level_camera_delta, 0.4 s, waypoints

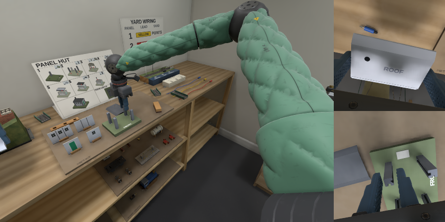R -210 402 624, 0 100 0, 74 0 -68, 23. L -515 321 272, 13 98 -12, 68 0 73, 105. Camera 481, 0 56 83, 100 -1 0

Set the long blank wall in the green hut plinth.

R486464493499501501500 L500500500500500500490
